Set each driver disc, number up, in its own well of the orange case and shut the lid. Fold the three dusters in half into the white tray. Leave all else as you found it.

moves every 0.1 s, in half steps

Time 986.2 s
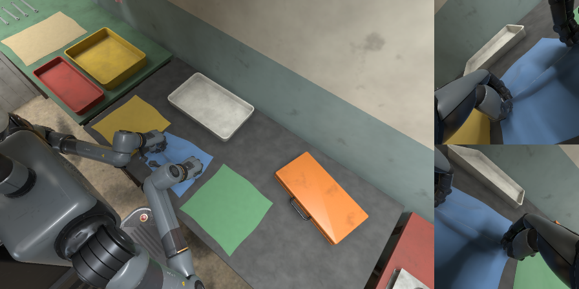C562 R473738344500600500567500574000t518550619i524556625m506552622r486543556e477703239 L437742375500600500433500426000t517462621i524448623m506449622r486457557e331705369

Lt502487496i499508498m500507498
Lt502486495i499509497
Lt502485495i499510497m500508497
Lt502484494i499510496m500508496
Li499511496
R500498500 L500502500t502483494m500508496
R500494500 L500496500
R500484500 L500486500i499511496m500508496
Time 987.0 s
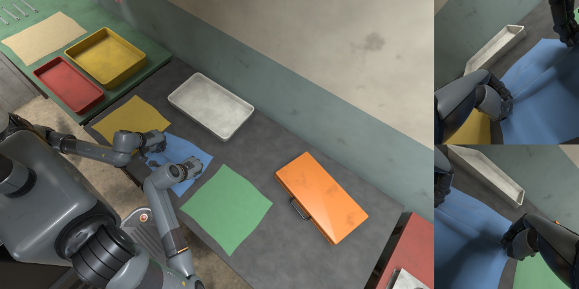C562 R473737344500600500567500574000t518550619i524556625m506552622r486543556e477703239 L437742375500600500433500426000t517462622i524448624m506451623r486457556e331705369

R500476500 L500476503t502482493m500509496
R502466501 L502464504i499512495
R502456504 L502452504t502481493i499512495
R503452507e514498522 L505448506
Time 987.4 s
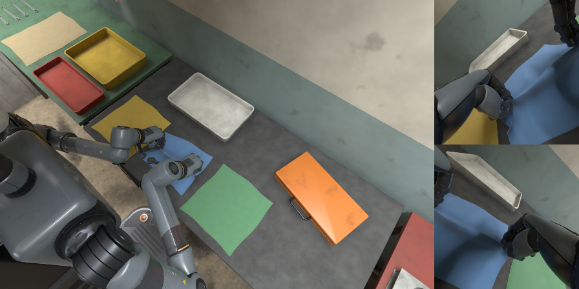C562 R474730345500600500567500574000t518550619i524556625m506552622r486543556e478703241 L437735375500600500433500426000t517463622i524449624m506452623r486457556e333705370

R503452510e516498526 L506446509i499512495m500509495
R505452514501500498500e515498531 L506448512i499513495
R507452517502500497500 L508448516t502480492
R508456520502500497500 L509452519503500500500
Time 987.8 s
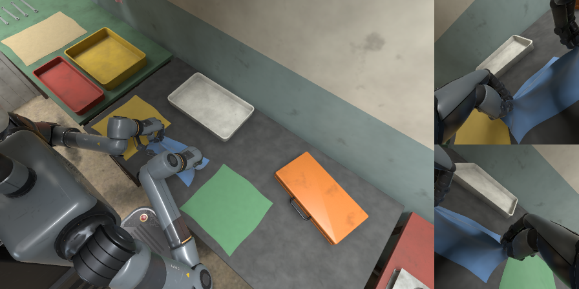C562 R475719348501600501567498574000t518550619i524556625m506552622r486543556e481703248 L439723378500600500433500426000t517463622i524449625m506452623r486457556e337705373

R509456521502500497500 L509452521504500498500i499513495m500509495
R510458524504500498500 L511454523504500498500
R508460526504500498500 L511454525504500498500
R512462528502500497500 L512456528502500497500t503479492m500510495e520490524
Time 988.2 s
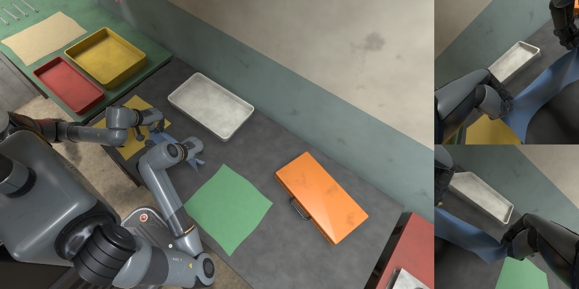C562 R477710353503600504567495574000t518550619i524556625m506552622r486543556e483703256 L441713383502600503433504426000t517463622i524450625m506452623r486457556e343704377

R514464532502500497500 L514460532502500497500i499513494
R516468536502500497500 L516464536505500496500
R515474538504500498500 L516468539
R516480539504500498500 L517474542502500497500
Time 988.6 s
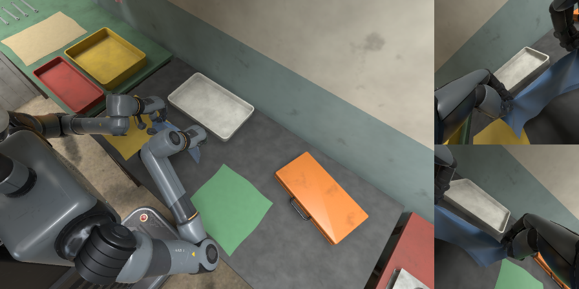C562 R480703361505600506567492574000t518550619i524556625m506552622r486543556e486701265 L444705391504600505433507426000t517463623i524450625m506452624r486457556e347702382

R518484543504500498500 L520480544504500495500
R520488544504500495500e514484532 L522486545505500496500
R520492544504500495500 L522490548504500498500
R520496544 L522494548502500497500
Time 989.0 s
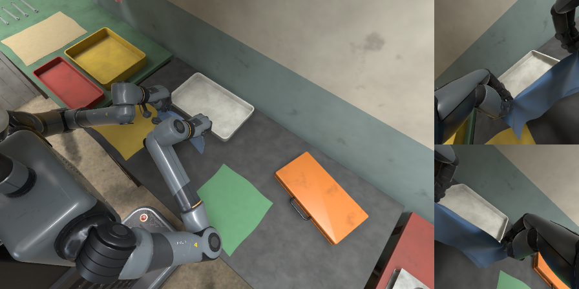C562 R485701370508599508567489574000t518550619i524556625m506552622r486543556e488698273 L449702401506600508433510426000t517463623i524450625m506452624r486457556e351700385

R520496544504500498500 L520494547504500495500
R518494540 L520494541
R514494532504500498500 L517496535504500498500
R509498521 L511498523
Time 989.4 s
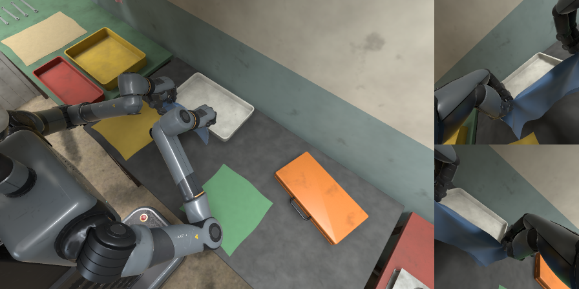C562 R489700379509599510567487573000t518550619i524556625m506552622r486543556e488696279 L454701411508599509433513427000t517463623i524450625m506452624r486457556e353698387

R506498512 L507498515
R504500505501500498500 L503498507501500498500
hold
R500500500 L500500500
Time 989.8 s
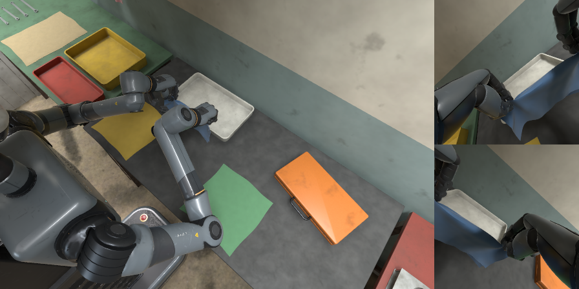C562 R490700381510599511567486573000t518550619i524556625m506552622r486543556e489696280 L455700413509599510433514427000t517463623i524450625m506452624r486457556e353697388

hold
hold
hold
hold
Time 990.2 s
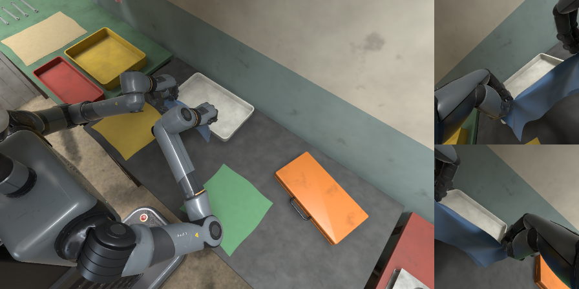C562 R490700381510599511567486573000t518550619i524556625m506552622r486543556e489696280 L455700413509599510433514427000t517463623i524450625m506452624r486457556e354697388

hold
hold
hold
hold
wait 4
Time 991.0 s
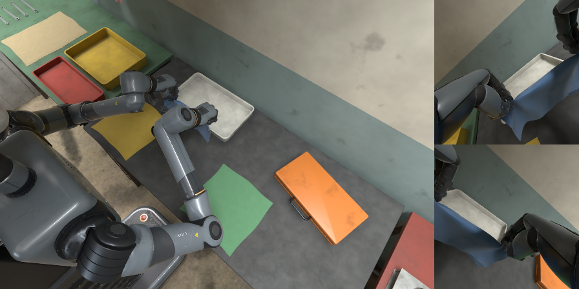C562 R490700381510599511567486573000t518550619i524556625m506552622r486543556e489696280 L455700413509599510433514427000t517463623i524450625m506452624r486457556e353697388

R500500503 L499500502
R501502506 L499502504
R502504511 L501508508
R503504517 L503512512
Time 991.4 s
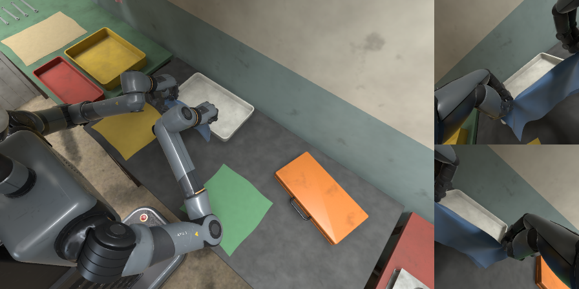C562 R491700383510599511567486573000t518550619i524556625m506552622r486543556e489696281 L455702414509599510433514427000t517463623i524450625m506452624r486457556e353697388

R504506525501498498500 L504514515501500498500
R506508529 L503516520
R506508529501500498500 L504518522501500498500
R508510530 L504518522
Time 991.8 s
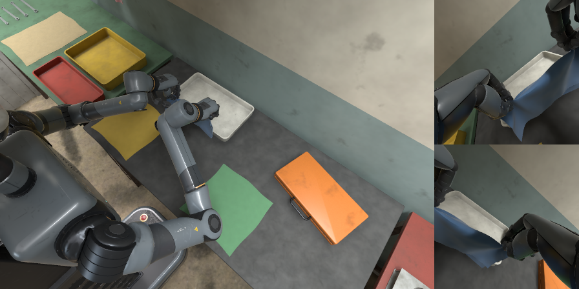C562 R492702389510599511566485573000t518550619i524556625m506552622r486543556e488695285 L456705418510599511434515427000t517463623i524450625m506452624r486457556e352698387

R507510532503500500500 L505518521501498498500
R508510530 L505518521
R509508529501500498500 L503520520501500498500
R509508529502500497500 L505518521
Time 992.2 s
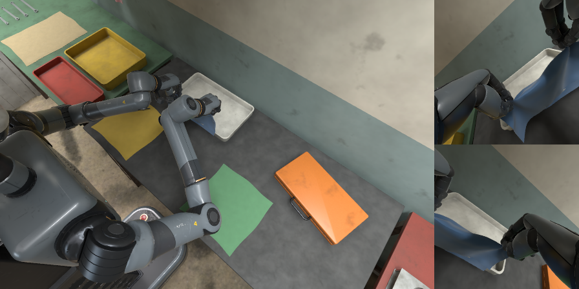C562 R494704396511599512566484573000t518550619i524556625m506552622r486543556e487693289 L457710423510599512434516426000t517463623i524450625m506452624r486457556e352698387

R512508528 L505518521501500498500e496496505
R514508528 L508516520
R517510527e505488514 L509516521502500497500
R518510526 L510514520
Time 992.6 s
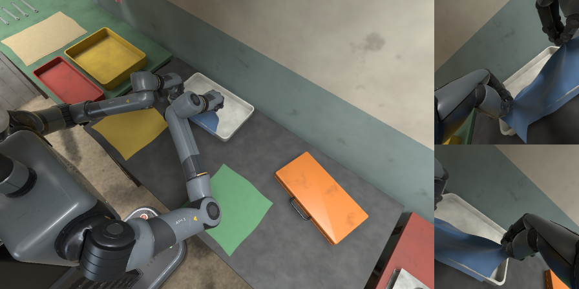C562 R498706402512599513566483573000t518550619i524556625m506552622r486543556e487691293 L458713428512598513434517427000t517463623i524450625m506452624r486457556e352697388

R520508524 L512514521
R518510523 L515512521
R520508524501500498500 L515512521
R521508522 L516512519
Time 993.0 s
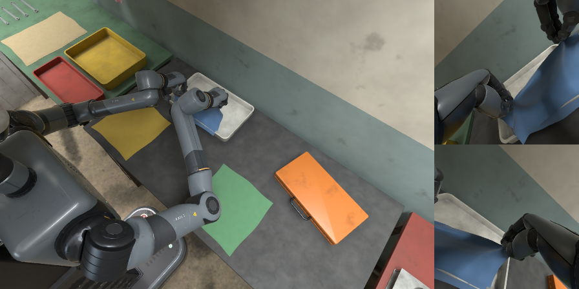C562 R502708407512598513566483573000t518550619i524556625m506552622r486543556e487689296 L462716432512598513434517427000t517463623i524450625m506452624r486457556e354697388

R521510522 L519510518501500498500
R520510524503498500500 L519508518
R520510524 L518510520
R519512521501500498500 L518510520503500500500
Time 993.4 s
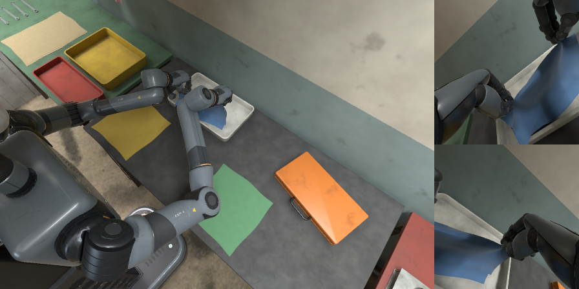C562 R506711412512598514565482573000t518550619i524556625m506552622r486543556e487687299 L466719437512598513434518427000t517463623i524450625m506452624r486457556e358696389

R518516520 L516510519
R518520520 L517512517
R517520517 L517514517
R515522516 L517516517
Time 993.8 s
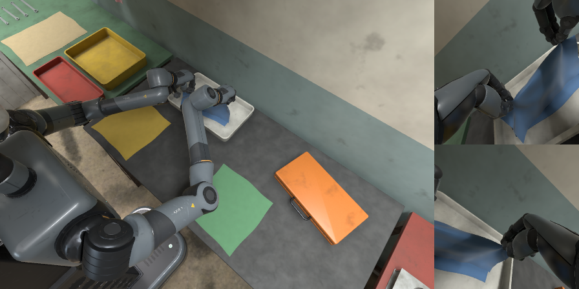C562 R510715416512598514566481573000t518550619i524556625m506552622r486543556e486686302 L470722441512598514434519427000t517463623i524450625m506452624r486457556e362696390

R512526514501500498500 L515516516501500498500
R511526513 L514518515
R511528513 L512520514
R511528513 L512520514
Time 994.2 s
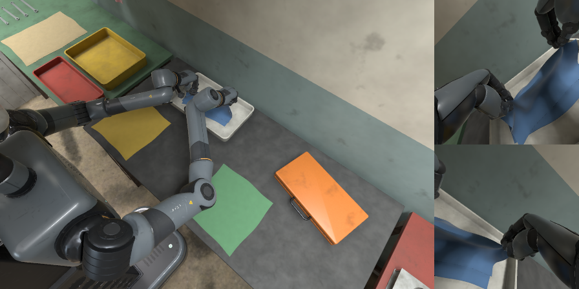C562 R513722419513598514566481573000t518550619i524556625m506552622r486543556e484685305 L473726444513598514434519427000t517463623i524450625m506452624r486457556e366695390

R511528513503500500500 L512520514501500498500
R511526513 L512520514
R512528511 L512522514
R512526511 L512522514
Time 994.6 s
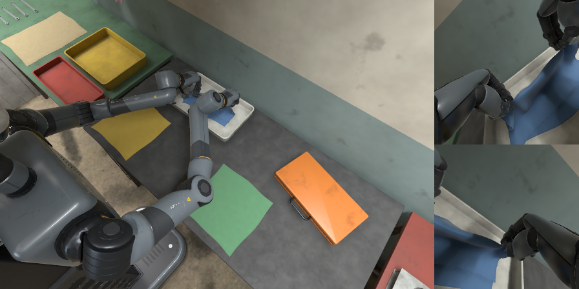C562 R516728422513598515566480573000t518550619i524556625m506552622r486543556e482685307 L476731447513598515435520427000t517463623i524450625m506452624r486457556e369695389

R511528513 L513522512
R511528513501500498500 L512520511
R511528513 L511522513501500498500
R511526513 L512522514
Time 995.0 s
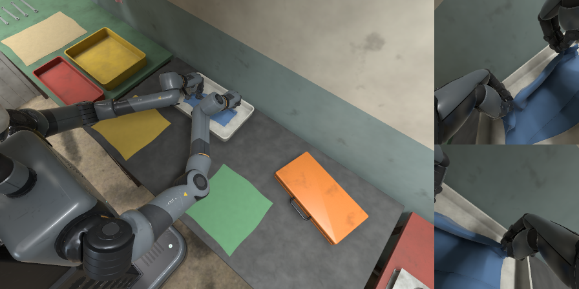C562 R518734425514598515566480573000t518550619i524556625m506552622r486543556e479684311 L478736450514598515435520427000t517463623i524450625m506452624r486457556e373695389

R510522510 L512516511
R507518507 L509512509
R504512505 L504510505
R500506503 L503504502
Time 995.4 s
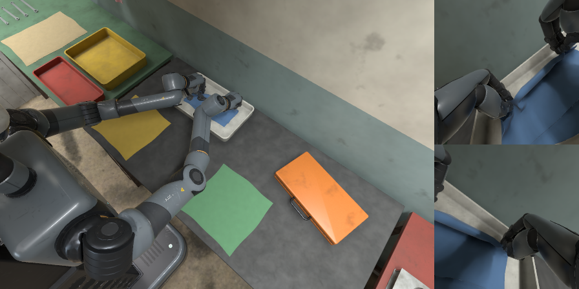C562 R519738426513598515566480573000t518550619i524556625m506552622r486543556e476682315 L480738452514598515435520427000t517463623i524450625m506452624r486457556e376694388

R502502501 L502500501
hold
hold
hold
R496500495 L498502499
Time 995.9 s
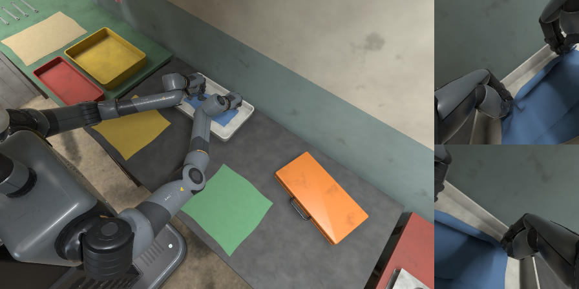C562 R519738426514598515566479573000t518550619i524556625m506552622r486543556e475682315 L480738452514598515435521427000t517463623i524450625m506452624r486457556e376694388

R494502491
R493502490 L500502500
R491504489
R490504490 L500502500
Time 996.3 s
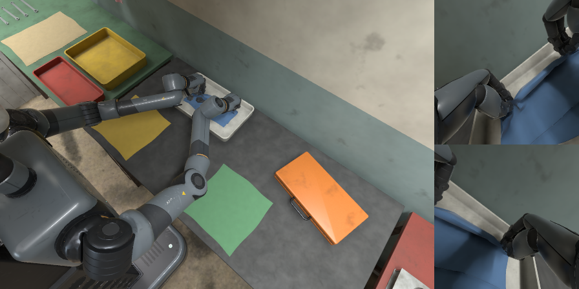C562 R518738424514598515566479573000t518550619i524556625m506552622r486543556e477685312 L480739452514598515435521427000t517463623i524450625m506452624r486457556e376694388

R490502490
R493500493
R497502493t503517491 Li499513495
R498502496t501508496i499490495m500496497r500499502 Lt502487495i500505497m500502497r500501502
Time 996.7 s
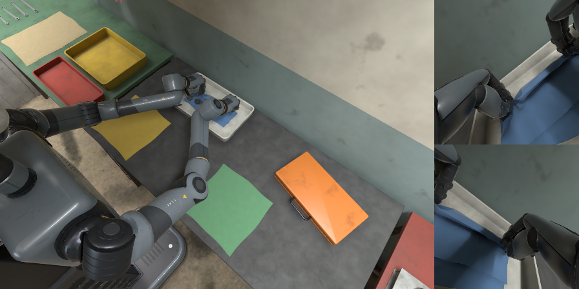C562 R516739423514598515566479573000t518550619i524556625m506552622r486543556e478686310 L480739452514598515435521427000t517463623i524450625m506453624r486457556e376695388

Rt500490502i500502499m500507501r500499505e507496497 Lt500502499i501488501m500487500r500501505
Rt499477504i501511500m500515502r500498509 Lt500513501i502481500m500478501r500502509
Rt499474505i501511500m500517503r500499508 Lt500515501i502480500m500478501r500501508
Rt499482504m500511502 Li501484499
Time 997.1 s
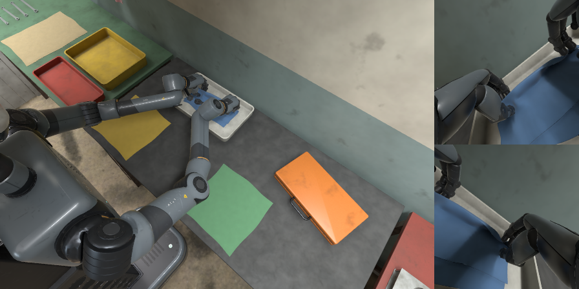C562 R516739423514598515566479573021t517529623i525566624m506566624r487541565e478686309 L480739452514598515435521427026t517474623i525432625m506432624r487459565e376694388

Rr500500503 L500500500i501494499r500500503
Lt500502500m500499500
Li500501500
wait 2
R500496503 L502496501
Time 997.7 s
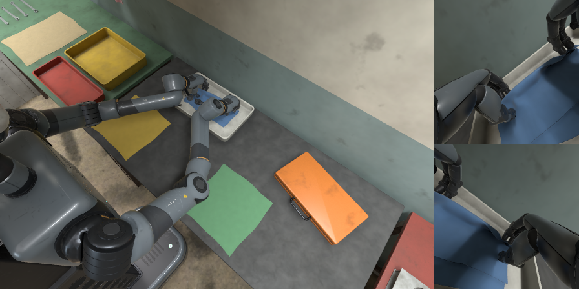C562 R516739423514598515566479573026t517525624i525568624m506568625r487541567e478686309 L480739452514598515435521427032t517478623i526429625m506429624r487459567e376694388

R502492504 L503492502
R507486507 L507486507
R510478510 L507478510
R507466510 L507466507e504482515
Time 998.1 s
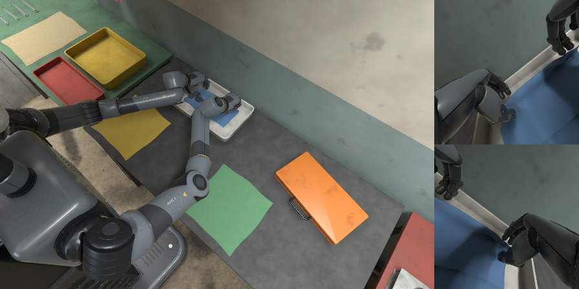C562 R518736424514598515566479573026t517525624i525568624m506568625r487541567e478684311 L481736453514598515435521427032t517478623i526429625m506429624r487459567e377693389

R504456505 L502456504500500503500
R501446496497498500500 L500446497499500502500
R500440483496500502500t500499499i500501500m500501500 L497442488498500503500i500499500m500499500
R503448462496500505500 L500448466498500503500
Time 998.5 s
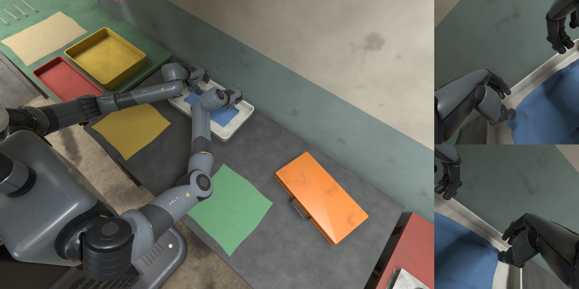C562 R518725424513598514565481573027t517525624i525568624m506568625r487541567e482682310 L481725453513598514434519427032t517478623i526429625m506429624r487459567e377690392

R505462442496500505500i500501500m500501500 L503460445498500503500t500502500i500498500m500498500
R507480429496500502500t500498500i500502500m500502500 L505478432495500504500i500498500
R509492425496500502500t500497500i500503500m500503500 L508490427t500503500i500497500m500497500
R509500425m500503500e528520431 L508498427498500503500
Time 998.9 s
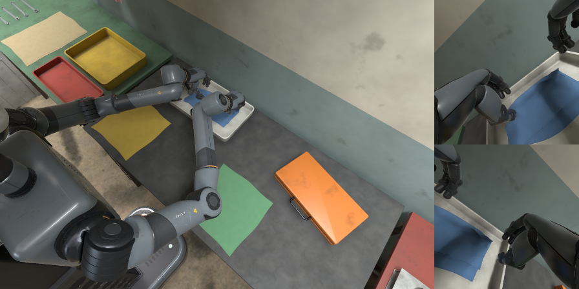C562 R519719409511599512565484574030t516523623i526570624m506570625r487541567e489687297 L482719439511599512434516427036t517480623i526427625m506427624r487459567e376692390

R511500424498500503500t500497500i500503500m500503500e526516430 L508500427498500503500t500503500i500497500m500497500
R509502423t500497500e520516431 L509500425
R509502423498502503500i500503500m500503500 L511498424496502502500t500503500i500498500m500498500
R509502423495502504500t500497500 L509498425
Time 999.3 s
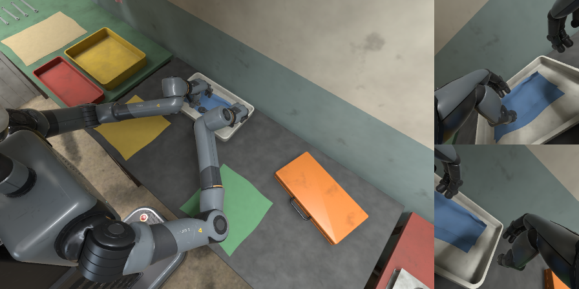C562 R521718393510599511566485574037t516520623i526573624m506573625r487541567e493691281 L484719423509599510434514426042t517482623i526424625m506424624r487459567e376696386

R511500424i500503500m500503500 L508500427498500503500t500503500i500498500m500498500
R511500424498500503500t500497500 L508500427t500502500
R509502423498500503500i500503500m500502500 L509498425498500503500t500502500i500497500m500498500e511510485
R509500423496500502500t500497500m500502500 L508498424t500502500m500498500e513508485
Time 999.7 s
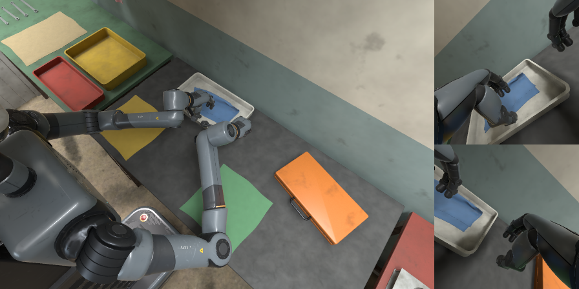C562 R522718376508599509566487574043t516517623i526576624m506576625r487541567e494693266 L486719406508599509434512426047t517485623i526422625m506422624r487459567e379699382

R511500424496500502500i500502500m500502500 L508498427496500502500t500502500i500497500m500497500e516510482
R511500424498500503500t501497500i500502500m500503500 L508500427t500502500e518510478
R509500425498500503500i500502500 L508500427t500502500i500498500m500498500
R509500425496500502500t500497500i500503500m500503500 L508498427498500503500t500502500i500498500m500498500
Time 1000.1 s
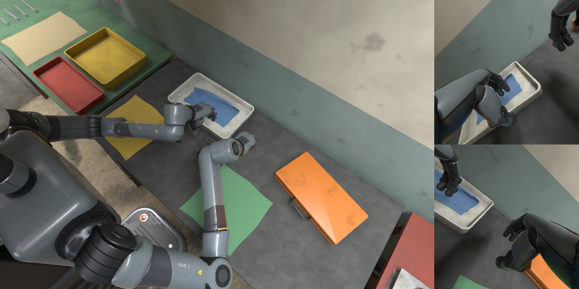C562 R524718359507599508566490574048t517515623i526579624m506579625r487541567e494692250 L488719390507599508434510426051t516487623i527419625m506419624r487459567e382701378

R509500425496500502500 L509498425t500503500i500498500m500498500
R511498424498500503500t500497500i500503500m500503500 L509498425498500503500i500498500m500498500e522492494
R511498424498502503500m500502500 L508500427t500503500i500498500m500498500e522486504
R508500424496502502500t500497500i500503500m500503500 L508498427496500502500i500498500m500498500e525482506
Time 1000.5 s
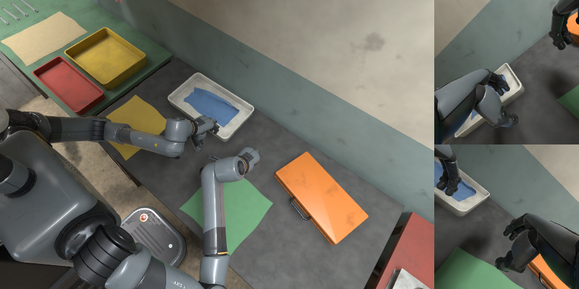C562 R526717343505600506566492574054t517512623i527582624m506582625r487541567e491688234 L489718374505600506433508426056t516490623i527417625m506417624r487459567e387700375

R508500424496500502500 L507498426t500502500i500498500m500498500e529478511
R511500424498500503500t500497500i500503500m500503500 L508498427t501502500i500498500m500498500e532472513
R511502424498500503500 L508500427498500503500i500498500m500498500e536480499
R509504423496500502500t500496500i500504500m500504500 L508504427496500505500t500503500i500497500m500497500e532494479
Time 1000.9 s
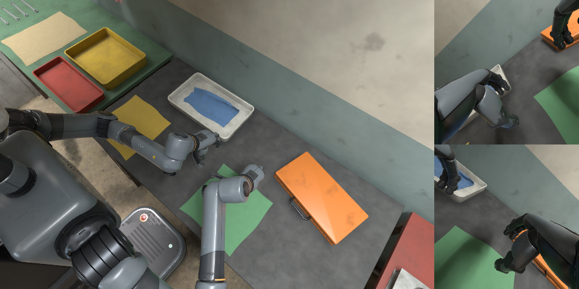C562 R528717326504600505566494575059t517509623i527585624m506585625r487541567e486681219 L491718358504600505434506426061t517492623i527415625m506415624r487459567e394695376

R508510424496500502500 L507512426495502504500e529504467
R506518427498500503500 L504518429t500502500e521506464
R503526431496500502500 L502524432499500502500e519508464
R502532435496502502500 L500532438499500502500e515508466
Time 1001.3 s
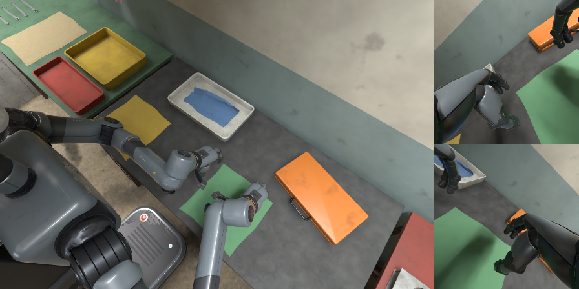C562 R529721310502600502566497575065t517506623i527588624m506588625r487541567e477676207 L492722342502600503433503426065t517494623i527412625m506412624r487459567e399696369

R501536444 L500536446496500502500
R498536454498500503500 L500534456
R498534462 L499532464
R499528470497500500500 L498526472499500502500e505500489
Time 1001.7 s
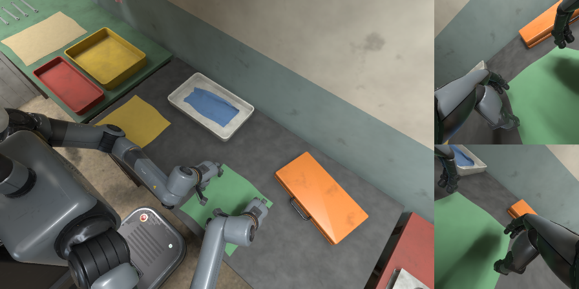C562 R529728299500600501566499575065t517506623i527588624m506588625r487541567e470674202 L492729332501600501433501426065t517494623i527412625m506412624r487459567e401698363

R498522479 L498520479e508496499
R498514486 L501514486e506492505
R499508492 L500508493e507492507
Le503494507
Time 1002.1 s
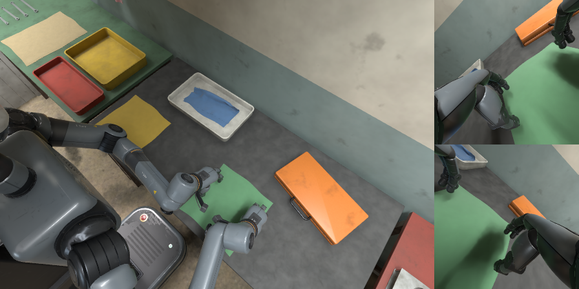C562 R528732296501600500567499575065t517506623i527588624m506588625r487541567e467674200 L492733328500600501433501426065t517494623i527412625m506412624r487459567e402697363

L498500499
hold
hold
R501500498t500504500i500497500m500497500 L500500500t500496500i500503500m500503500
R501502498499500502500t500510500i499491500m500492500 L499502502t500491500i499508500m500508500
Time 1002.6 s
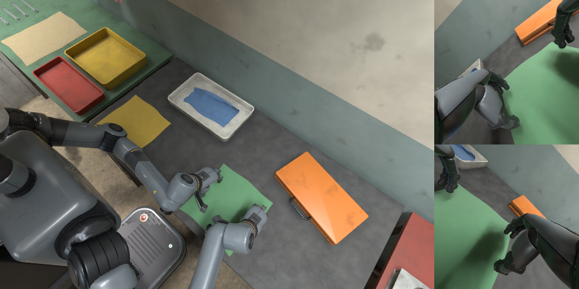C562 R529732296501600500567499575065t517506623i527587624m506588625r487541567e467674200 L492733328500600501433501426064t517494623i527413625m506413624r487459567e402697363

R501506496t500514500i499487500m500488500 L498506503t500487500i499512500m500512500
R502508494t500512500i499488500m500488500 L495508504t500488500i499512500m500512500
R500510493t500499500i500499500m500499500 L491510506497500500500t500494500i499507500m500507500
R501514491t501507499i500497500m500496499r500500498 L491512506t500496500i500502500m500502500r500500499
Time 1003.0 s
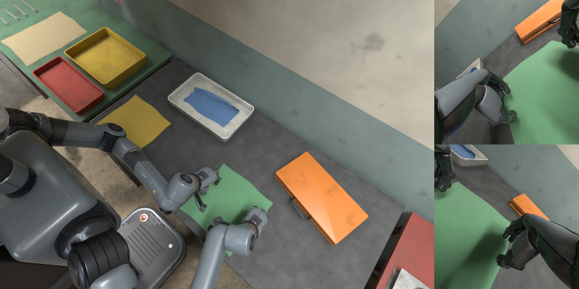C562 R529734294500600500567500575040t517519623i526575625m506576625r487541567e467674200 L491734329500600500433500426038t517481624i526426625m506426624r487459567e401698364

R503514492t500499500m500497500r500500499 L493516507t500501500i500502500m500501500r500501500
R502516494t500503500i500495500m500495500 L495516504t500497500i500503500m500503500
R501518496i500499500m500498500r500500501 L496516502m500502500
R500516497t501513498i500494499m500495498r500500499 L496518502t501487498i499506499m500506499r500500498
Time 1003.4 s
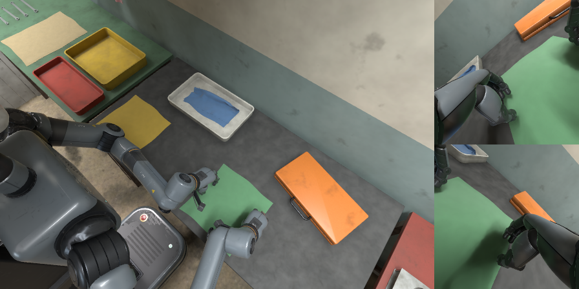C562 R529737293500600500567500575036t517520623i526572625m506573625r487541566e466675200 L489738330500600499433499426034t517479624i526429625m506428624r487460567e399699365

R500512500t500501500i500498500m500498500r500500501 L497516500t500499500i500501500m500500501r500499500
R499510502t500504500i500497500m500497500 L500512500t500493498i500504499m500504499r500499499
R500508500t501511498i499493499m500493499r500500498 L500506500t499504501i500498501m500499501r500500501
R500504500t500498500i500501500m500501500r500499500 L500504500
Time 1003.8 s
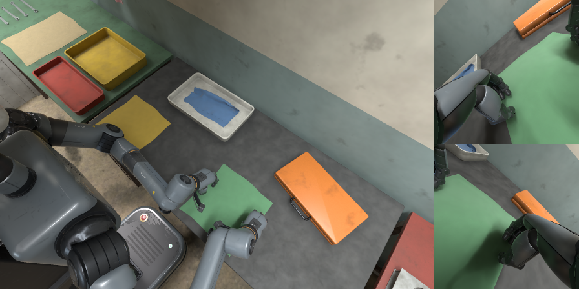C562 R529740293500600500567500575025t517527623i525568624m506569624r487541566e466676200 L489740330500600499433499426025t517473622i525432624m506431624r487460566e399699365

Rt500496501m500502501r500500501
Rr500500502 Li500499500
R500500500
hold
hold
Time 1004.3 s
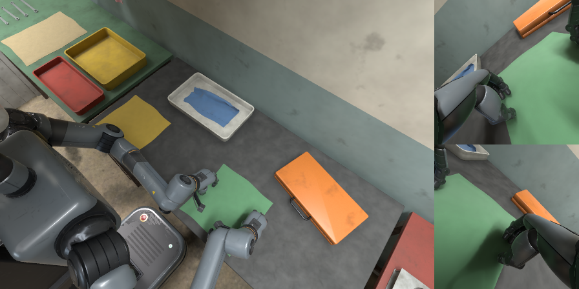C562 R529740293500600500567500575031t517523624i526571624m506570625r487540567e466676200 L489741330500600499433499426030t516476624i526429625m506430625r487460567e398699364

R500502500 L500502500
R500504500 L500504500
R500504500 L500506500
R500504500 L499506502
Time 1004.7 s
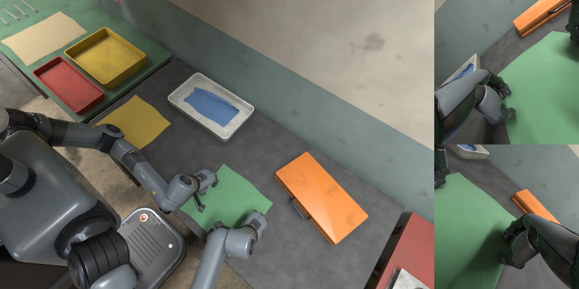C562 R529741293500600500567500574031t517523624i526571624m506570625r487540567e466677201 L489742330500600499433499426031t516476624i526429625m506430625r487460567e398699364

R499506502 L499506502
R499506502 L500506500
L500508500
R500508500m500501500
Rt500501500
